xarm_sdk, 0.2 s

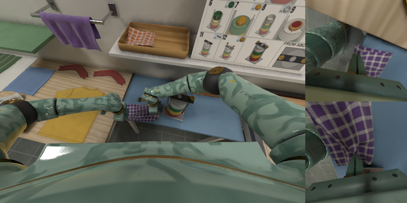R 383 -23 21, 0 -14 -99, 100 -5 0, 2. L 337 173 24, -1 -11 -99, 100 -7 0, 2. Base. Camera 105 -1 662, 48 0 -88, -1 -100 0
right.set_servo_cartesian([382.6, -22.6, 21.1, 179.8, 8.0, 87.4])
right.set_gripper_position(16)
left.set_servo_cartesian([337.2, 172.7, 23.8, -179.7, 6.1, 85.9])
left.set_gripper_position(13)
base.move(0.0, 0.0, 0.0)

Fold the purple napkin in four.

right.set_servo_cartesian([377.8, -23.0, 21.1, 180.0, 8.1, 87.4])
right.set_gripper_position(0)
left.set_servo_cartesian([334.6, 172.9, 23.4, -179.6, 6.1, 85.9])
left.set_gripper_position(0)
base.move(0.1, 0.0, 0.0)
